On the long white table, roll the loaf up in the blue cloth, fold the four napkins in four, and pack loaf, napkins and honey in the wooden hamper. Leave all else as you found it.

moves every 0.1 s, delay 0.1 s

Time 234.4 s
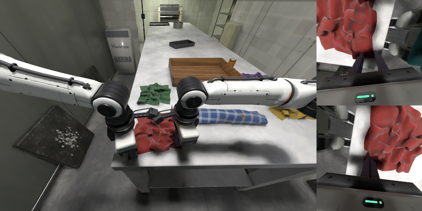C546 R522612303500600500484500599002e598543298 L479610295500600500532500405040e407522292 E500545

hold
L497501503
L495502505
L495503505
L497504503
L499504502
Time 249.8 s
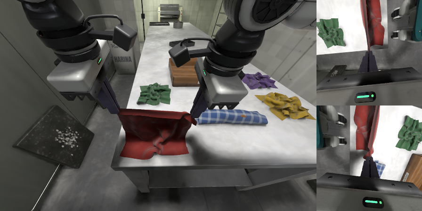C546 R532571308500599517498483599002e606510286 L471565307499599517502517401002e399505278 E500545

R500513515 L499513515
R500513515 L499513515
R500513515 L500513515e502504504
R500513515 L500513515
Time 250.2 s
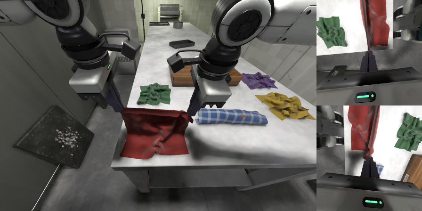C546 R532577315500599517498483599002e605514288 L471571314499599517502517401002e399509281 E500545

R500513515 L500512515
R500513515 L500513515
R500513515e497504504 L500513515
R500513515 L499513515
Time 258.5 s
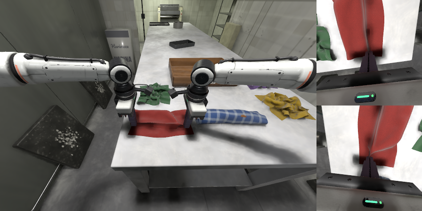C546 R535610324500600500499500600002e603531294 L475610326500600500502500400002e408528294 E500545

R500501501 L500501504
R501502500 L500502504
R501502500500500501500 L500502504
L500502504
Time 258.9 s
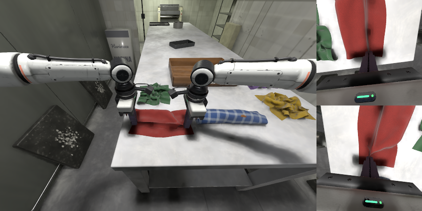C546 R536610324500600500499500600002e603531295 L475610328500600500502500400002e409528295 E500545

R501501500 L500502504
L499502503
hold
hold
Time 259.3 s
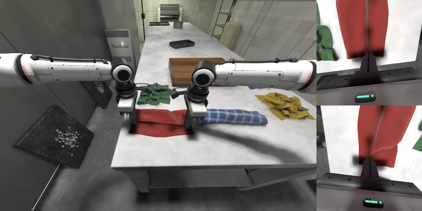C546 R536611324499600500499500600002e604532294 L475611329500600500502500400002e409529295 E500545

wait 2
R501500500 L501500498
R502500500500500499500 L502500495
R502501499 L503500494
R502501499 L502500494
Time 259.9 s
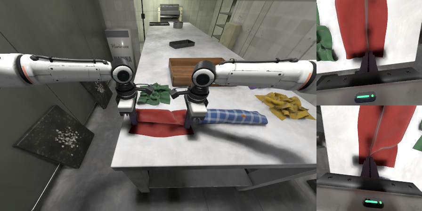C546 R536611324500600500499500600002e604532294 L475611328500600500502500400002e409529295 E500545

L502500494500501500500
R501500500 L502500494
R501500500500499500500 L502500496
hold
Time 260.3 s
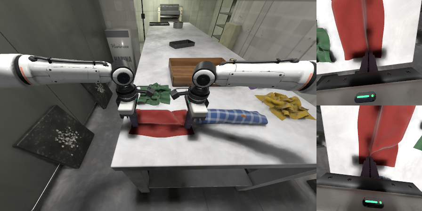C546 R537611324500600500499500600002e604532294 L476611326500600500502500400002e409529295 E500545

hold
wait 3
R500501500 L500501500
R500502500 L500502500
R500503500 L500502500
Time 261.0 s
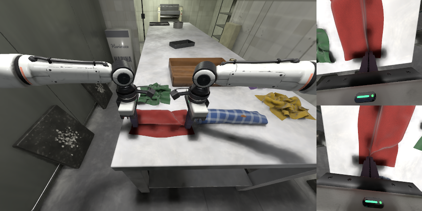C546 R537611324500600500498500600002e605532294 L476611325500600500502500400002e409529295 E500545

R500503499500500500510 L500502499500500500510
R500503498500500500508 L500501498500500500508
R500502496499500500513 L500501496500500500514
R501502495 L500501496
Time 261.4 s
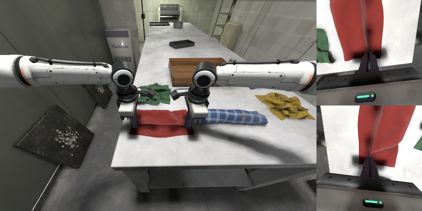C546 R537611324500600501498499600002e605532294 L476612325500600500502500400012e409529295 E500545

R501502495500500499509 L500501496500500500511
R500502495 L500501496
R500502496499500500518 L500501495499500500507
R500502497 L500501496
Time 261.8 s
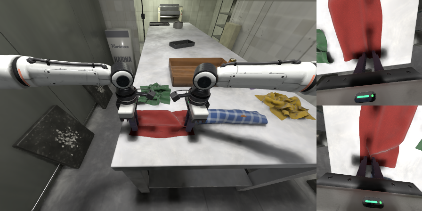C546 R537611322501600500498500600020e605532294 L476611323500600501502501400023e408529295 E500545

R500502496500500500506 L500501496500500500507
R500502495 L500501495
R501502496499500500506 L500501496500500500508
R501502496 L500501496
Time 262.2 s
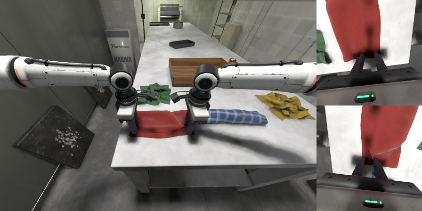C546 R537611321500600501498499600033e606532293 L476611321500600500502500400037e408529294 E500545

R501502497
hold
L500501499
hold
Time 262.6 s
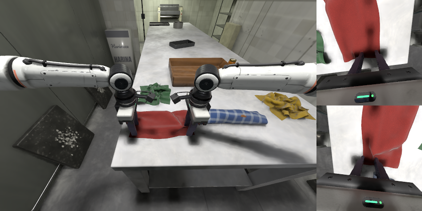C546 R537611320500600500498500600040e606532293 L476611320500600500502500400045e408529294 E500545

hold
R500493499 L499492500
R501484499 L498482500499500500497
R503481500500501500500 L496478501
R505483500 L494480501
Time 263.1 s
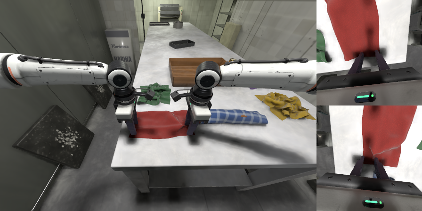C546 R537608320500600500498500600039e606530292 L476608320500600500502500400045e407527293 E500545

R506485500 L492481502
R507485501500500499497 L491481502
R507485501 L490481502500500500500
R507485501 L490480502e493491493
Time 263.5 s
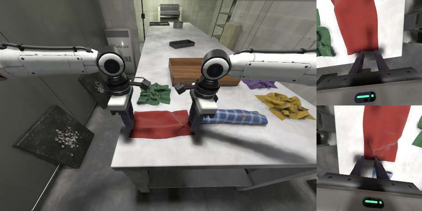C546 R540601320501600500499500600039e608528291 L473599321500600500502500400042e404524291 E500545

R507486501 L490481502e494489493
R506487501 L491483502
R504492501 L494490501
L498496501
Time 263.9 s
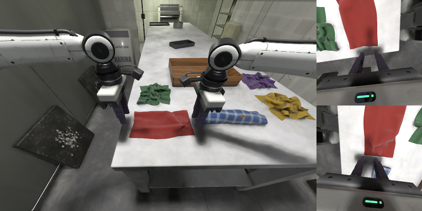C546 R543595320501600500499500600036e610526289 L468591321500600500502500400042e401520288 E500545

R500500500
hold
R500500500500500500494 L502501500500500500493
R499503500 L508503502500500498500
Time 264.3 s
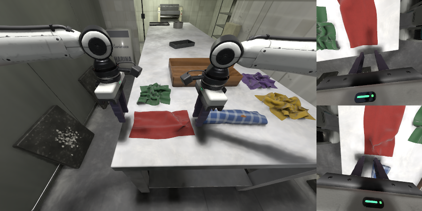C546 R543594320501600500499500600036e610525288 L468590322500600500502500400042e401520288 E500545

R499506500500500501489 L516506504500500497487
R498507500 L519507505500500496500
R499506501500500500486 L520506505500500496488
R498506500 L520506505501500496500
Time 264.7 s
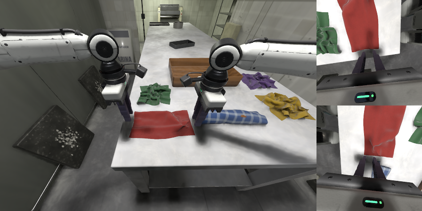C546 R542596320500600500499500600025e611526289 L473592323504600499502499400029e403522290 E500545

R498506500500499500495 L519507506501500496494
R499506500 L519507506500500496500
R499506500500500500494 L519507505500500496494
R498506500 L520506504500500496500e509502505
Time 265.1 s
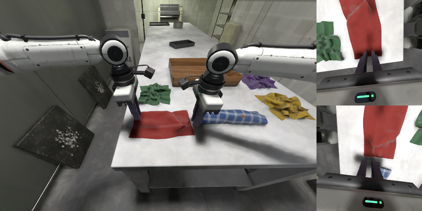C546 R542599320500600500498500600016e610528289 L482595326510600500502500400017e408524293 E500545

R498506500e498499501 L519506505500500496497
R498506500 L519506505501500496500
R498506500500500501490 L519506505501500496494
R498506500 L520506505500500496500
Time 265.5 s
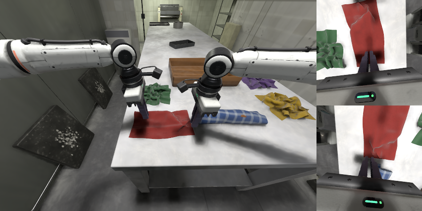C546 R541601320500600500498500600010e609527290 L490597328515599500502500400006e412526296 E500545

R499506500 L519507505500500496500
R498507501 L517509504500500497500
R498508501 L514512503500499498500
R498509501 L513514502501500498500
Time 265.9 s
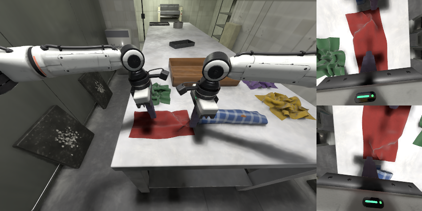C546 R540604321499600500498500600000e609529290 L499601330520598500502500400000e417529299 E500545

R498508501 L513513502501500498500
R498508500 L513513502500500498500e508504503
R499508500 L512513502e509503503
R499508500 L507511501500500499500e504507502
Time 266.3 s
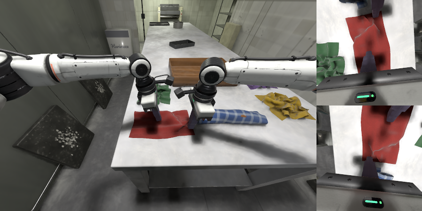C546 R539608321500600500498500600000e608531291 L505607331523597500502500400000e421532300 E500545

R500507501 L502508500e501506501
R500504500 L500504500
R500502500 L500501500
hold
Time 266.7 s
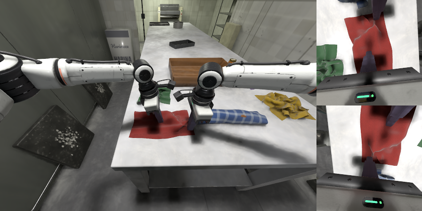C546 R539610321500600500498500600000e608532292 L506610331524597500502500400000e422534301 E500545

R500500500
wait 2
R500500500
R500501500 L500501500
hold
R500501500 L500501500
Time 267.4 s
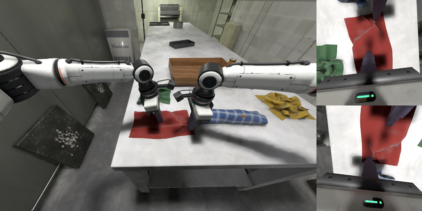C546 R539611321499600500498500600000e608532292 L506610331524597500502500400000e422534301 E500545

R500501500
R500502500
R500502500
R500502500 L501501500
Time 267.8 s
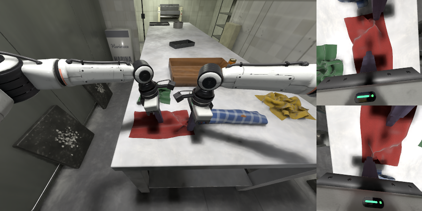C546 R539611321499600500498500600000e608532292 L506611331524597500502500400000e422534301 E500545

R501502498
R502502496 L500500500
R502502495
R502502495 L500501500
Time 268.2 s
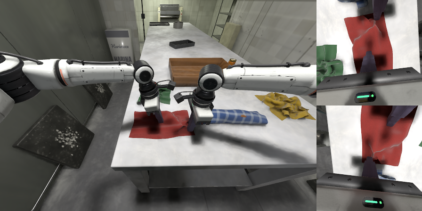C546 R539611320499600500498500600000e608533291 L507611331524597500502500400000e422535301 E500545

R503501495
R503502495
R503502495
R503502495
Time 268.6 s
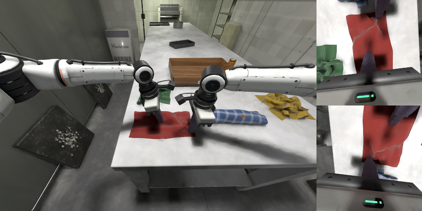C546 R540611318499600500498500600000e610533291 L507611331524597500502500400000e422535301 E500545

R503502495
R503502494
R502502494
R502502495
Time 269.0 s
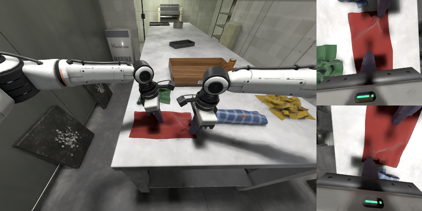C546 R541611316499600500498500600000e611533290 L507611331524597500502500400000e422535301 E500545

R503501495
R503502494
R503502494
R503501495
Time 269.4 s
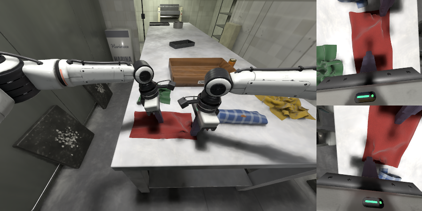C546 R542611315499600500498499600000e612533289 L507611331524597500502500400000e422535301 E500545

hold
hold
hold
R500491499499499499500 L498491501
R501480498499499499510 L495482501500500500510
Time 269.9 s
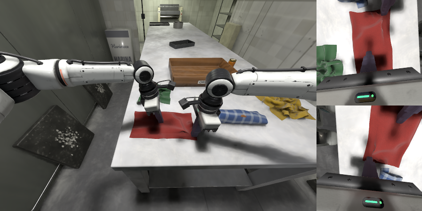C546 R542611314499600500498500600000e613533288 L507611331524597500502500400000e422535301 E500545

R502479498500500499509 L488479503501500502509
R504485496500500499516 L481483504500500505516
R505488495 L478485505500500507500
R505488495500500500516 L477486506500500507514
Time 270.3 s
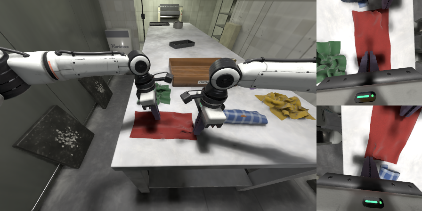C546 R544604313501600500498500600008e614530287 L501603332521598501502500400010e420531300 E500545

R505487495 L477486506500500507500
R505487495499500500508 L477486505500500507508e497486496
R505488495 L477485505500500506500
R505488496500500500508 L477485506499500506508
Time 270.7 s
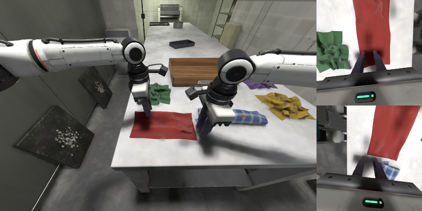C546 R546598310501600499498501600032e616528285 L491597335510599501502501400032e418525298 E500545

R504488495 L477485506500500507500
R504489496 L478487505500500507500
R503493497 L486492503
R501498499
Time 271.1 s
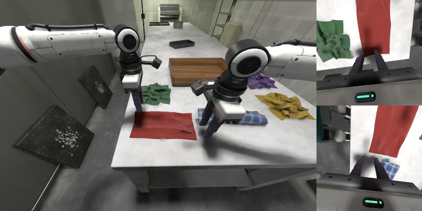C546 R548593308501600500498500600040e618526282 L481590337501600500502500400040e417522297 E500545

hold
hold
hold
R494500503500507500500 L493497498
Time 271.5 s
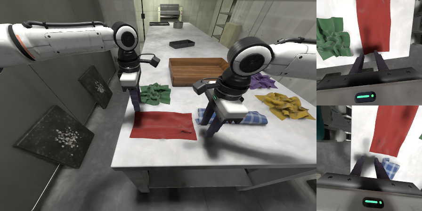C546 R548593308501600499498501600040e618526282 L480590337500600500502500400040e416521296 E500545

R488500506500514500500e490494508 L486494496
R486500507500517500500e488493509 L483492495
R487499508500517500500 L484492494
R487500508500516500500 L485493494e487494492
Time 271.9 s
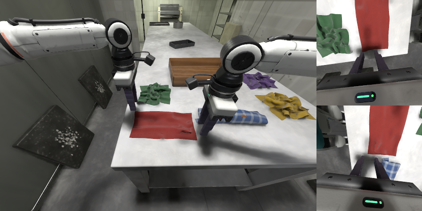C546 R544592310501600499515501599040e615524285 L475587335500600500502500400040e412520294 E500545

R486500507501516500500 L484494494
R486500507501517501500 L483493495
R486500507500517501500 L483492495
R486500507500516500500 L484492494
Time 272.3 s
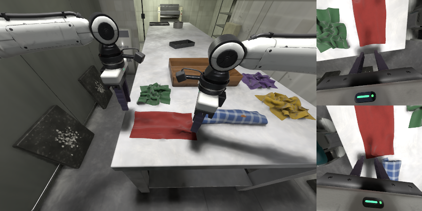C546 R538592313500600500539500592040e609523289 L468585333500600500502500400040e406519290 E500545

R487500507500516500500 L484493494
R487499508501516500500 L484493495
R486500508501516500500 L485493495
R486502507500516500500e485495507 L486494494
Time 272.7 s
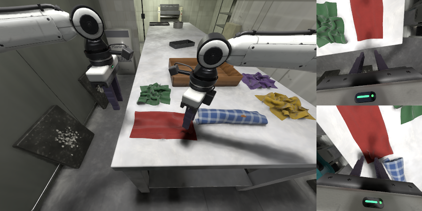C546 R532592316500600500561500579040e603522292 L461581330500600500502500400040e400518286 E500545

R486505507500516501500e487496506 L488495494
R487506508501516500500 L490496495
R487507508500516500500 L492497495
R486508507500517500500 L492497495
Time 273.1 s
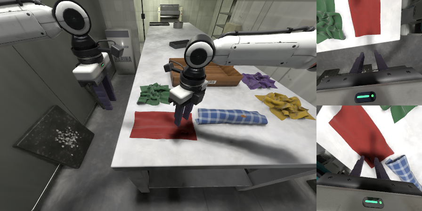C546 R526594320500600500579500562040e597520295 L456579328500600500502500400040e395518283 E500545

R486508507501517500500 L492496495
R486508507501516500500 L492496495
R486508507500516501500 L492497494
R486508507500516501500 L491497495
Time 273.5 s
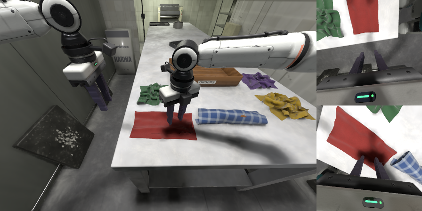C546 R520598323501600500592499539040e590521299 L452577326500600500502500400040e393519280 E500545

R486507507500516500500 L491497495e495497493
R486507508500516500500e485499504 L491497495
R486508508501516500500 L492496495
R487509507501515500500 L492497495
